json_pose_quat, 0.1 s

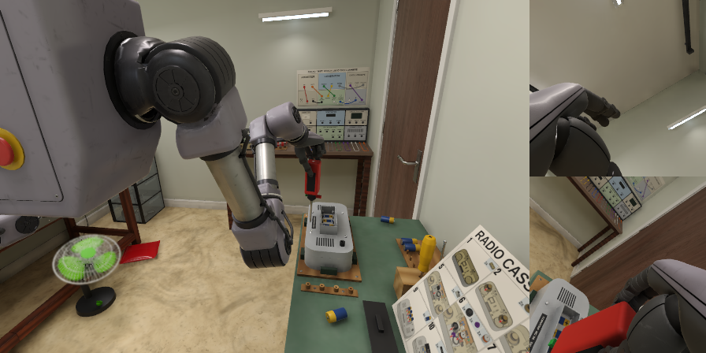R 479 -397 314, 7 -31 -95, 95 -27 16, 36, tips 15 20 124, 23 71 125, 5 72 125, -12 43 56, -28 40 51. L 311 270 381, 98 -14 -16, -17 -4 -98, 96, tips 15 12 123, 26 -105 124, 5 -106 125, -16 -106 122, -40 -102 103. Base. Camera -322 -375 590, 92 15 -35, 15 -99 -4
{"right": {"position": [0.479, -0.397, 0.314], "rotation": [0.150, 0.796, 0.583, -0.064], "gripper": 0.036, "thumb": [0.015, 0.020, 0.124], "index": [0.023, 0.071, 0.125], "middle": [0.005, 0.072, 0.125], "ring": [-0.012, 0.043, 0.056], "little": [-0.028, 0.040, 0.051]}, "left": {"position": [0.311, 0.270, 0.381], "rotation": [0.407, -0.520, 0.559, -0.502], "gripper": 0.096, "thumb": [0.015, 0.012, 0.123], "index": [0.026, -0.105, 0.124], "middle": [0.005, -0.106, 0.125], "ring": [-0.016, -0.106, 0.122], "little": [-0.040, -0.102, 0.103]}, "base": [0.000, 0.000, 0.000]}

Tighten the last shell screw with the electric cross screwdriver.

{"right": {"position": [0.473, -0.397, 0.307], "rotation": [0.151, 0.804, 0.571, -0.070], "gripper": 0.021, "thumb": [0.021, 0.064, 0.105], "index": [0.022, 0.049, 0.118], "middle": [0.005, 0.050, 0.116]}}
